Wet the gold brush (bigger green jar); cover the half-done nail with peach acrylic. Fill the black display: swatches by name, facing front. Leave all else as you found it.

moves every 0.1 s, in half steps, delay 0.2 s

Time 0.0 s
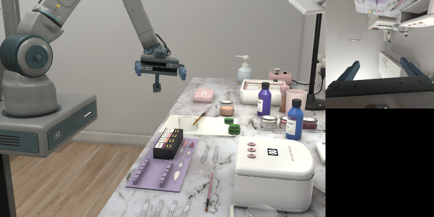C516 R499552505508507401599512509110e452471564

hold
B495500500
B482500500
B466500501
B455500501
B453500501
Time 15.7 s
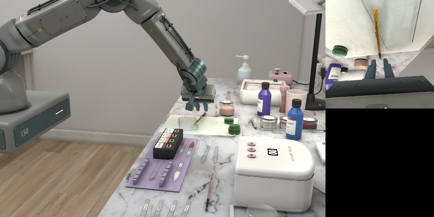C516 R535602590521573565405501530019e466498524

R500508506
R501510508500500502500
R500510506
R500510502500502500500
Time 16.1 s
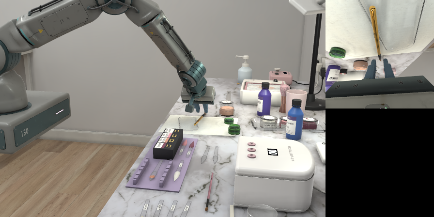C516 R536604591521573565405500531019e467500525

R500510500
R500510500
R500512500
R500512500
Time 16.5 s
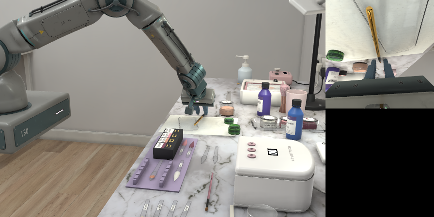C516 R536607592521573564405500532019e468501525

R500508498
R500506500
R500508500
R500508500
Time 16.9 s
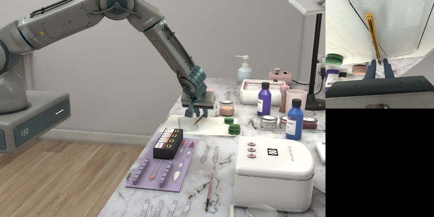C516 R536609591522573564405500532019e468503525

R500506500
R500500500500500500497
R500500500500500500496
hold
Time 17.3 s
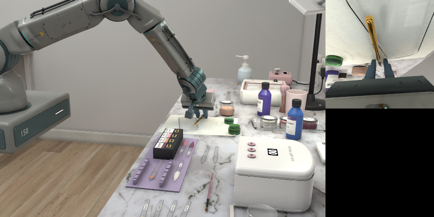C516 R536609591522573565405500532016e469503524

hold
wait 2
R500498500500500500503
R500498500500500500492
R500498500500500500492
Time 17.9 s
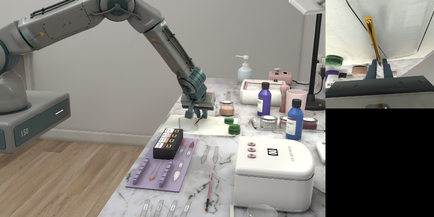C516 R536609591522573565405500532015e469503524

R500500500500500500493
hold
hold
hold
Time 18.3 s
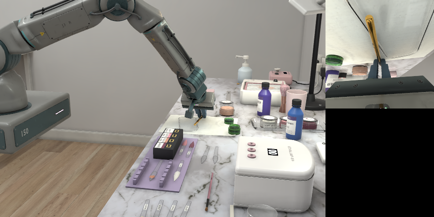C516 R536609591522573565405500532008e469503524

hold
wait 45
R500476500
R502454496496498498500
R508444475483490489500
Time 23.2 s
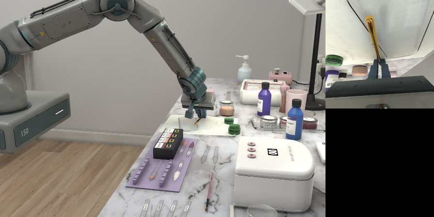C516 R536608591521573565405500532008e468502525

R516446451470482480500
R525452432460476475500
R528460424456472471500
R530468422454472469500
